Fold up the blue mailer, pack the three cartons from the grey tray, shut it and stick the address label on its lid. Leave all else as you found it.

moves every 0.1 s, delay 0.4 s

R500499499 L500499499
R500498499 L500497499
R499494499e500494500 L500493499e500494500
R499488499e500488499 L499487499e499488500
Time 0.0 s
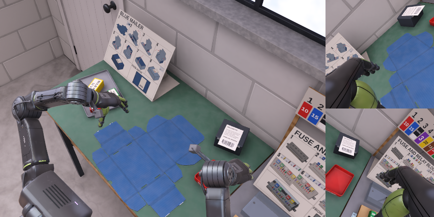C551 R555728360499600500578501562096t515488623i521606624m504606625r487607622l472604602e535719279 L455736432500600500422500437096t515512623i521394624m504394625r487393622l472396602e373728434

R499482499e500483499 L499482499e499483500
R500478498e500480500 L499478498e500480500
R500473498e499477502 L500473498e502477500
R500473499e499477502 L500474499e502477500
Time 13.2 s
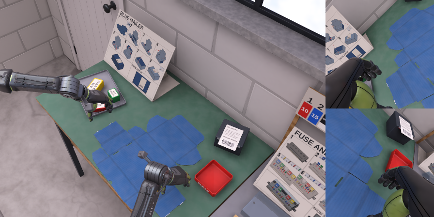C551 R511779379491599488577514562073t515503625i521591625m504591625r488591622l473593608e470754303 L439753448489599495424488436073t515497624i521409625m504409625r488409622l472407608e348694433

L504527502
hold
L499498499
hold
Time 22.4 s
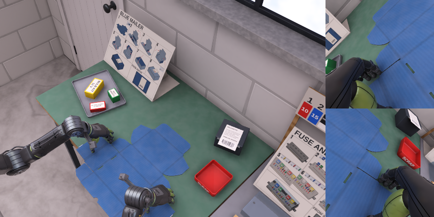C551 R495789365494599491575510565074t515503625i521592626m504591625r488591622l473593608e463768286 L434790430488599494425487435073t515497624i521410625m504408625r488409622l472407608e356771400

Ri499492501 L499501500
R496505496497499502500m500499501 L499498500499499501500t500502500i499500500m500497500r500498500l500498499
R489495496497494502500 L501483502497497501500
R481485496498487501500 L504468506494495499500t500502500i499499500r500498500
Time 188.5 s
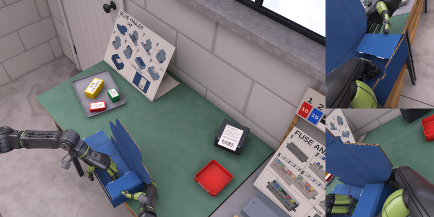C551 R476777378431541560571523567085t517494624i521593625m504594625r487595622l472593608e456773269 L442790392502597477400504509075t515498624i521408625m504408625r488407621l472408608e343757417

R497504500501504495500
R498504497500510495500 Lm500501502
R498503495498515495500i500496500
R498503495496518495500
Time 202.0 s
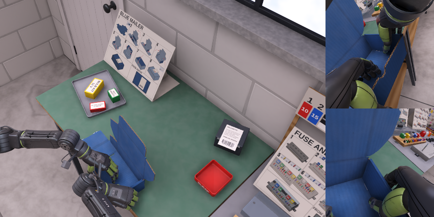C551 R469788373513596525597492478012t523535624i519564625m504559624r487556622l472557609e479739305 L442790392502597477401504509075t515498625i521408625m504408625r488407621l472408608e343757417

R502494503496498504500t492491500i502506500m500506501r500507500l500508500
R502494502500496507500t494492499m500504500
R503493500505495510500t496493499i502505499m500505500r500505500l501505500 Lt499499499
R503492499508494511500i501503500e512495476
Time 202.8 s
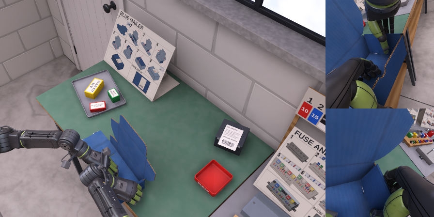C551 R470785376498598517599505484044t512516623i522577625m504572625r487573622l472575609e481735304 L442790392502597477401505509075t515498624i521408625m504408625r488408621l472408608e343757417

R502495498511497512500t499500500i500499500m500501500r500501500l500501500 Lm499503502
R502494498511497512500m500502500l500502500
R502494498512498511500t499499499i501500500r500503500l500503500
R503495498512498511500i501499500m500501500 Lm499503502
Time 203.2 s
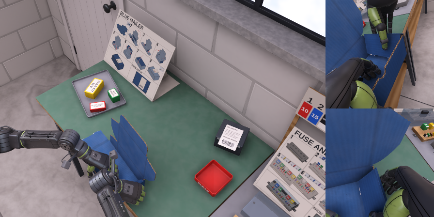C551 R470782376479593530597524493052t512512624i522581625m504576625r487576622l472578609e485734293 L442790392502597477401504509075t515498624i521408625m504409625r488408621l472408608e343757417

R502495498512497511500t499499500i501499500m500501500l500502500
R502495498513497509500r500501500 Lt500498500
R502496497514496508500m500501500 Lm499502502
R503498497514494507500t499500500i502496500e497500473
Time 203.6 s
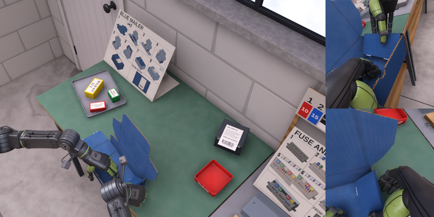C551 R471779375462582543591541501054t513511624i521583625m504576625r487577622l472579609e487736281 L442790392502597477401505509076t515500624i521408625m504409625r488408621l472408608e343757417

R504498498513493506500
R504499498513492504500t500501500i502495500
R503501499513491503500m500501500r500501500
R502502500510493500500i502495500
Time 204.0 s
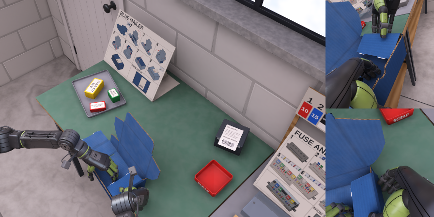C551 R472777374450566555584552514057t512510624i521586625m504577625r487578622l472580609e486738269 L442790392502597477401505509076t515499624i521408625m504409625r488408621l472408608e343757417

R500503502506497497500
R498504503503500495500 Lm500501501
R497504503501501495500
hold
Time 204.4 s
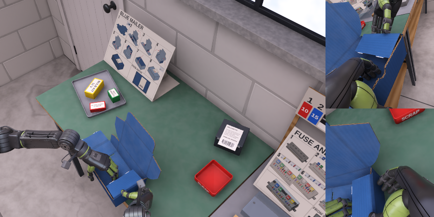C551 R474777373439552560578554533056t512510624i522584625m504578625r487578622l472580609e484738259 L442790392502597477401504509075t515498624i521408625m504409625r488408621l472408608e343757417

R496504503t499502500i500500501 Lm500501502
Rt498503500i500501501
Ri500502500
R496504503500500499500t499502500i500506500m500506500r500506500l501504500 Lm500501502
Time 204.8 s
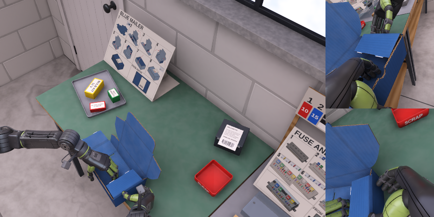C551 R475777373441551562580548537056t513508623i523580625m504578625r487579622l472580609e484739258 L442790392502597477401504509075t515498624i521408625m504408625r488407621l472408608e343757417

R497504503500502497500t500502500i499507500
R498504502500504495500t501500501i499509500m500508500r500508500l500507500 Lt499499500m500500502
R499504501501505494500t502501501i498503500m500504500r500504500l500503500
R499504502501506493500t503499501i499502500m500505500r500505500l500504500
R499504503502505493500
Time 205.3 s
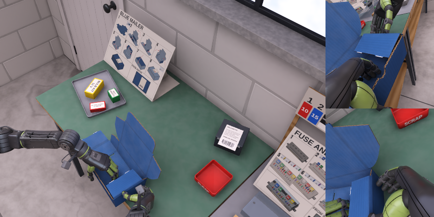C551 R475777373441551563580547537057t512508623i523581625m504579625r487580622l472581609e483739257 L442790392502597477400504509075t515498624i521408625m504408625r488407621l472408608e343757417

R499504504503503494500t502499501i500503500m500505500r500505500l500504499
R499504505503502495500l500504498 Lm500500503
R499504505502501496500t502499501i500505500m500505500r500505500l500506498
R499504505503501496500
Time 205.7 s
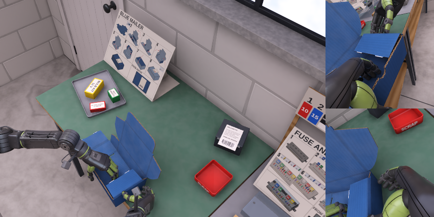C551 R476777373449554567585540533069t514504624i521588625m504587625r487587622l473588609e482740256 L442790392502597477400504509075t515498624i521408625m504408625r488407621l472408608e343757417

R499504505503501496500t502498501i500505500m500505500r500505500l499507497 Lt500500501
R499503505503501496500
R499503506503501496500t501498501i500505500m500505500r500505500l499505498
R499503506503500497500t501499500 Lt500499500
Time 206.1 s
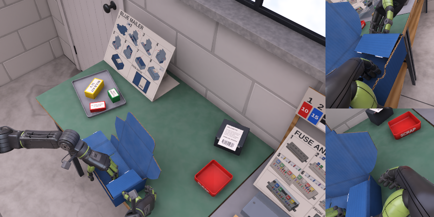C551 R477777373453553570588533534078t515499624i521592625m504592625r487593622l473591608e481742255 L442790392502597477400504509075t515498624i521408625m504408625r488407621l472408608e342757417

R499504506503498498500t501497500i500505500m500505500r501505500l500506497 Lm499499502
R499504506503498498500
R500503506503498499500t502495499i500504500m500505500r500505499l500504498
R500502506503498499500t500497499
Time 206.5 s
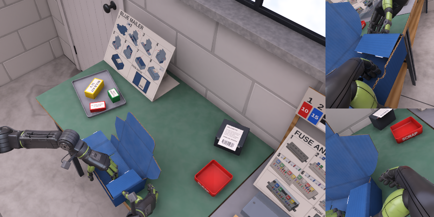C551 R479777374455551573589527536088t515494625i521597625m504597626r487598622l472596607e480743254 L441790392502597477400504509077t515499625i521408625m504408626r488407621l472408608e342757417

R500503506503497499500t499497499 Lt500498499m500499501
R497503507504493501500r500501500l500501499e506493506
R496504509505490502500i500502500m500501500e511484510
R496503508504491502500e511482511 Lm499499502
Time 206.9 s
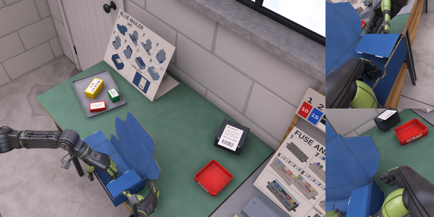C551 R479777375452548574588524542096t516490624i522603625m504602626r488603622l472601604e480743254 L441790392502597477400505509076t515499625i521408625m504408626r488407621l472408608e342757417

R497502506503493501500t498500500 Lt499501500
R494502507502494501500t498501500
R491503508502494502500 Lt499501501m499498502
R495503506501495501500t499502501
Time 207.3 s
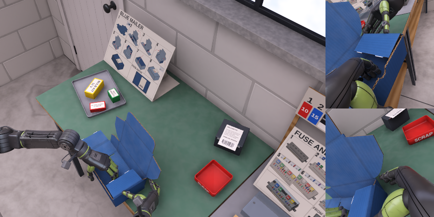C551 R479777377446543572584522550096t516487623i521603625m504604626r487605621l472602603e483739256 L442790392502597477400504509074t515497624i521408625m504408625r488408621l472408608e343757417

R499504506501495500500
R501504506501494500500t499502500e508464534 Lm500497502
R500503505501493500500t499503501i500499501r500498500l499502499e504475530 Lt500498500m500497502
R498502504501494501500t499506502i500495502r500492500l499498501e501489519 Le504500500
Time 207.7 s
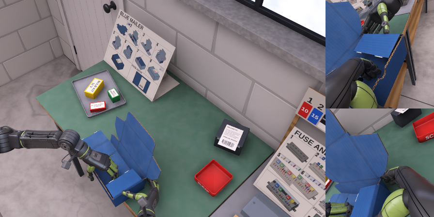C551 R478777379437537568577522560096t515487623i522604624m504605626r487606621l473600604e488727262 L442790392502597477400504509075t515498624i521408625m504409625r488408621l472408608e343757417

R497502502500496501500t499511504i500492502m500498500e500498510 Lm499497502
R496501501499497500500t498516504i500489502m500496500l500498501e500498505 Lt499499500
R496502500498497501500t499516504e500499505
R495502500498497501500i500494501r500499500e500498505
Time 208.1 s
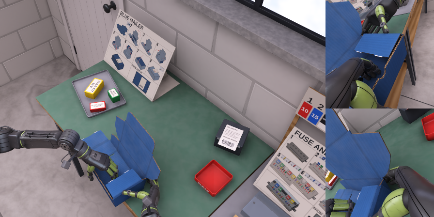C551 R477777380429533562570521569096t516486622i521605624m504605626r487605621l473600604e492711275 L441790392502597477400504509076t515499625i521408625m504408625r488408621l472408608e343758417

R496503501499497501500t499514503i500494500m500497500r500498500l499500500e499500504
R496503501499498500500e500503503 Lm500497502
Rt499512502r500497501
Rt499513502i499493501m500498500l500501500
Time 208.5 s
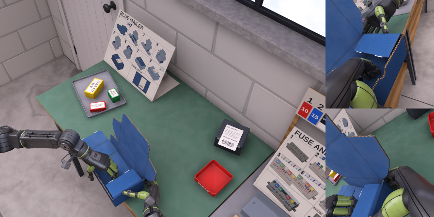C551 R476777380424531557565523573093t516491624i521597626m504602626r487598621l473596607e492708278 L441790392502597477400504509075t515498624i521408625m504408625r488407621l472408608e343757418

R497502502l500501500 Lm500496502
Rr500498500
Rm500499500r500499500l500499500 Lt500499500
Rt499513502
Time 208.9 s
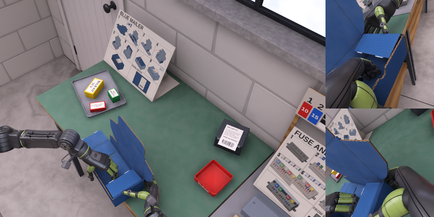C551 R476777379422531555562524574088t517494625i522596625m504599626r487597621l472594607e492708279 L442790392502597477400504509075t515498624i521408625m504409625r488408621l472408608e342757418

R496503501499500499500t499514502i500493501m500499500r500498500
R495503501498499498500t499515502 Lm499495502
R494503501i499492501e500503498 Lm499495502e504500499
R494504501498499498500m500498500e500505497 Lm499495503
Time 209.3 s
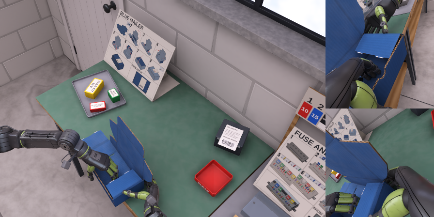C551 R476777379422531555562524574087t517495625i521595626m504598626r487597622l472594608e492708279 L441790392502597477400504509075t515498624i521408625m504408625r488407621l472408608e343757418

R494504501498500498500e500504496 L497510497498498505500t500500501
Re500503498 L497510495498493505500
L498511493499490504500
L498511493499489504500m499494502
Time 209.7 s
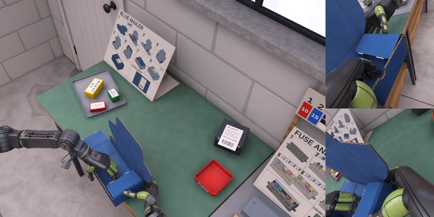C551 R475777379422532554562524575085t517496625i522595626m504598626r487597621l473591609e492707279 L441790392502597477400504509075t515498624i521408625m504408625r488407621l472408608e342757418

L499511493498489505500
L499511493498489505500t500500499
L500511493498489505500m500493501
L500511493498489505500m500492501
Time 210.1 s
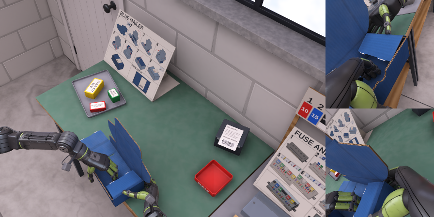C551 R475777379422533553562524575085t518497625i521595626m504598625r487597621l473591609e492708279 L442789391504597477400504502075t515498625i521408625m504409626r488407621l472408608e342758417

L499511494498492505500
Lm500491502
Lm500491502
hold
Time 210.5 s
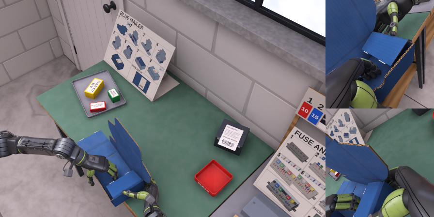C551 R475777379422533553562524575085t518497626i521595626m504598625r487597621l473591609e492708279 L443790389508597478402504482074t515498625i521408625m504410626r488407621l472408608e342761414

Lm500490502
L497507497
L497502497
L497494500497501503500m500491501
L497484504496501502500
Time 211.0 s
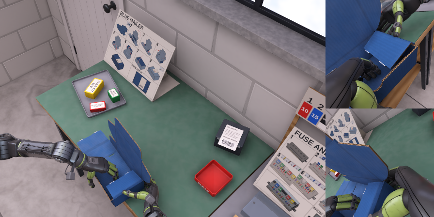C551 R475777379422533553562524575084t518497626i521595626m504598625r487597621l473591608e492708279 L443790388509597479403504475075t515499624i521408625m504409625r488407621l472408608e343762412

Rr500497500 L497476506494500500500m500501499
Rt499506500i500496500m500499500l500502499 L498472503492500499500m500506499
Rr500498500 L500474497492500499500m500507499
Rm500499500r500498500 L504477492492499498500m500506499
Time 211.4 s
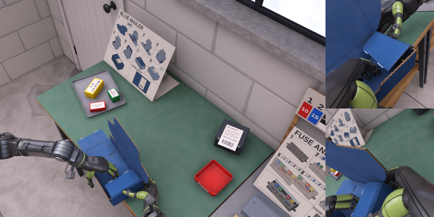C551 R475778379422533553561525575075t517503627i521591626m504597625r487596621l473591608e492708279 L443788388507597476403501475080t515499624i521408625m504400627r488407621l472408608e343762413

Rt500502499i500497500m500498500r500498500l499502499 L508485487492498498500
Rt500502499r500498500 L511493482494498499500t501499501
Ri500496500m500498500r500498500l499502500 L510501483497498499500t501498501
Rt502501500m500498500r500498500l499501500 L507507488
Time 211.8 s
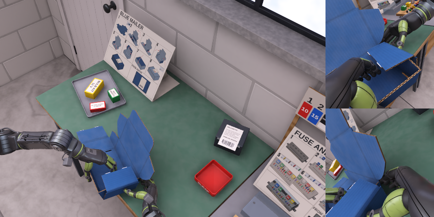C551 R474779379423534553562525574066t515511627i520588626m504596625r488593621l473590609e492709278 L443777389509594466403500475078t515499624i521408625m504406626r488407621l472408608e344759416

Rt502499500l499500500 L504510494i501501500
Rt502497500i501498500 L503511496t500498500
Rt502495499i501499499r500499500 L502512497500500500500
Rt502495499m500501500l500499500 L502511496
